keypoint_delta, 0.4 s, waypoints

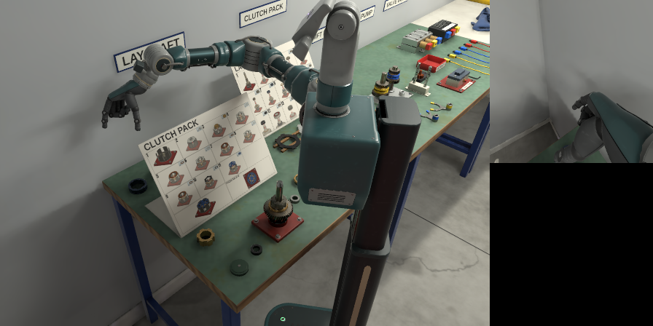R -372 664 1018, -7 88 -48, -99 0 14, 59, tips 15 -4 124, 15 97 125, 6 44 74, -10 40 66, -21 39 60. Base. Camera 930, -1 62 78, 100 1 0

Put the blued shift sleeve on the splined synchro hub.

R501518507494501502503501500t501500500i500500500m500500500r500500500l500500500 B500500500
